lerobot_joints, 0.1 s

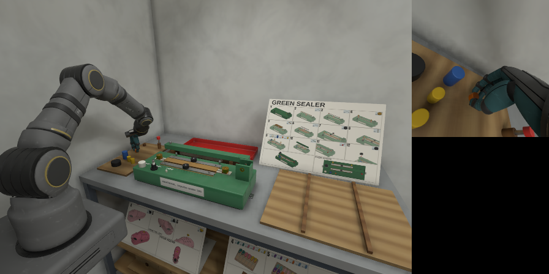R joints -21 44 -9 85 63 42 -97, 551 225 44, 2 5 -100, 41 91 6, 8, tips 13 28 104, 20 50 105, 5 47 105. Torso joints 557. Base. Camera -125 -499 437, 84 43 -34, 44 -90 -3
{"j1.pos": -20.7, "j2.pos": 44.3, "j3.pos": -9.3, "j4.pos": 84.7, "j5.pos": 63.2, "j6.pos": 41.5, "j7.pos": -96.7, "grip.pos": 10, "thumb_x.pos": 12.9, "thumb_y.pos": 28.4, "thumb_z.pos": 103.9, "index_x.pos": 20.0, "index_y.pos": 50.3, "index_z.pos": 105.3, "middle_x.pos": 4.7, "middle_y.pos": 47.3, "middle_z.pos": 105.1, "t1.pos": 557.3, "forward.pos": 0.0, "left.pos": 0.0, "turn_left.pos": 0.0}

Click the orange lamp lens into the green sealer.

{"j1.pos": -17.0, "j2.pos": 35.0, "j3.pos": -11.7, "j4.pos": 96.7, "j5.pos": 64.5, "j6.pos": 44.8, "j7.pos": -104.0, "grip.pos": 0, "thumb_x.pos": 13.8, "thumb_y.pos": 39.7, "thumb_z.pos": 100.4, "index_x.pos": 18.8, "index_y.pos": 43.3, "index_z.pos": 103.1, "middle_x.pos": 4.6, "middle_y.pos": 42.4, "middle_z.pos": 102.9, "t1.pos": 557.0, "forward.pos": -0.1, "left.pos": 0.2, "turn_left.pos": 0.0}
